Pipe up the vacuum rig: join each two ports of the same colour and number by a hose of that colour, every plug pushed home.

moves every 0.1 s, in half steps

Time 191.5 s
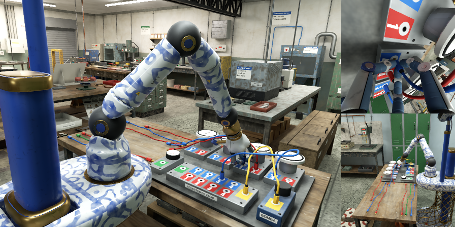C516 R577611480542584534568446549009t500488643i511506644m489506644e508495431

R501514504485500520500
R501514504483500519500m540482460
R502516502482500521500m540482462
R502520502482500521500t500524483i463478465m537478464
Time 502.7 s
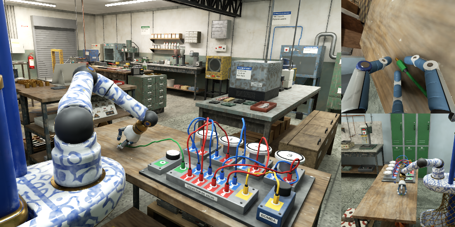C516 R440621544440567544554574460034t500475647i522511646m477511646e413533501

R498498500490500488500
R498494502485500479500m497506502e456492485
R498492502480500474500t500503500i498502501m502501501
R498490502478500472500t500505499i493497498m506497498
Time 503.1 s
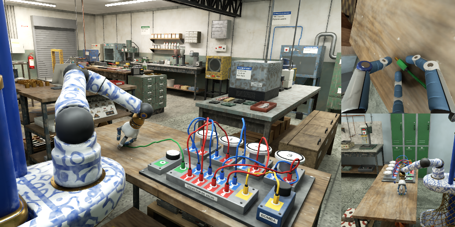C516 R440620544451580536564561452036t500477647i524514648m477514648e405531498

R498490502479500470500t500514495i481489491m518489492
R497488504479500470500t500521490i472483483m527483484e445504479
R495488505479500470500t500497501i502501501m498501501
R497490508478500472500m489506506
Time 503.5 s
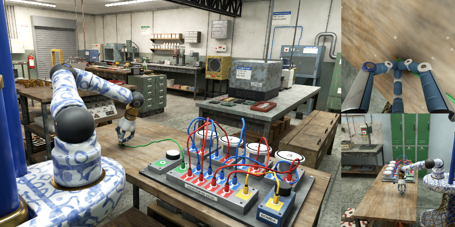C516 R440618544469593522574538444008t500486643i509505642m490505642e394531494

R496490510480500472500t500488505i513508507
R498490510480500472500
R497490508482498475500e469528491
R499494506487498482500e477526494
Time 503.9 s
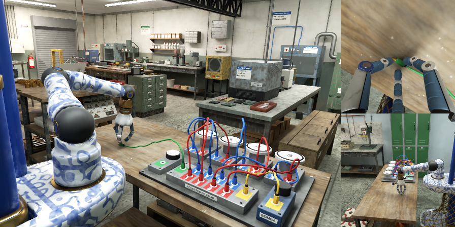C516 R441616546487599509580515441028t500478647i519511646m481511647e387534491

R497496504492500489500
R500498502
hold
hold
R500500498m501500500
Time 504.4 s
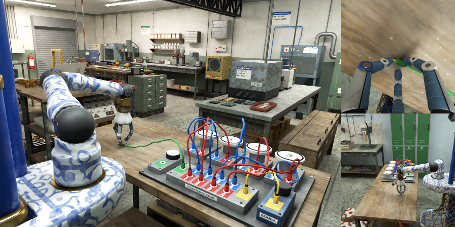C516 R440616546491599506580511441028t500478647i519511646m481511647e385536491

R503502494502500502500t500502499i497498499m503499499
R508504489505498505500t500507497i491495496m509495496
R510506487509496510500t500503499i497498499m503498499
R510508487510496514500t500506498i493496497m508495497
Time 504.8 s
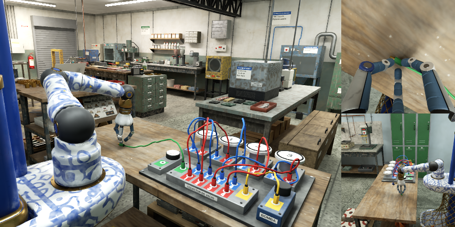C516 R442617544487599510580516442016t500483645i514508644m486508644e387535491

R508512489512496516500t500497502i504503502m496502502
R505512493512496514500
R503514494
R502514498m497502501
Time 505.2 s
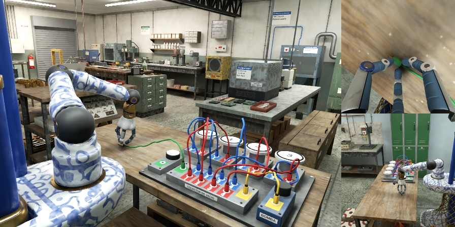C516 R442619543478596516580527446023t500480646i517510646m484509646e391533493

R500512498
R500506500
R496504501
R493504505
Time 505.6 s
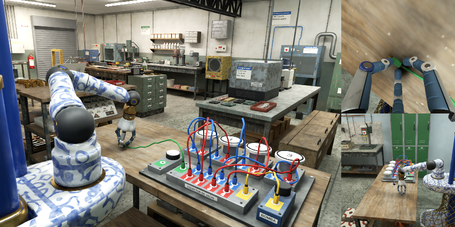C516 R442621543478596516579527446024t500480646i517510646m482510646e391533493

hold
Rt500498501
hold
hold
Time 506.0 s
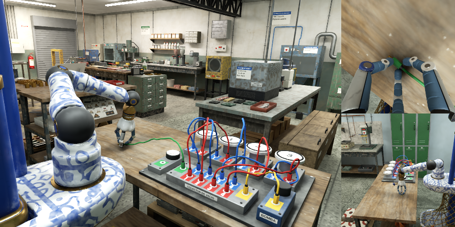C516 R442621543478596516579528446025t500480646i517510646m482510646e391533493

R498504502501500504500i498498500m503498500
R495504503505500509500i497498500m504498500
R495504503507500509500e509502506
R493504503507500509500i497498500m504498500
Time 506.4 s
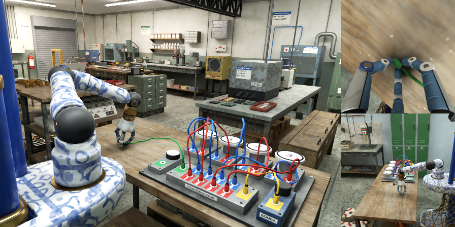C516 R441621544473594519578533447021t500479647i515509646m485508646e392533494

R493502503507500509500i496498500m504498500
R495502503505500509500m504498500
R497500504503500505500t500504499i497499499m503498499
R498500502t500508497i493496496m508496495
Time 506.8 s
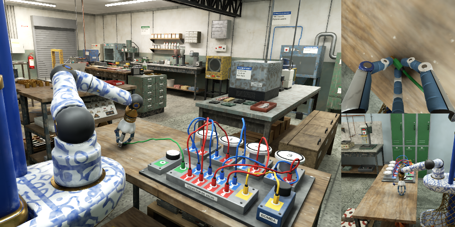C516 R440622545468592522576539448018t500479647i514508647m487507647e394532494

Rt500511495i488493493m513493492
Ri487493492m513493492
Rm512495493
R500498500t500511495i483492490m516493491
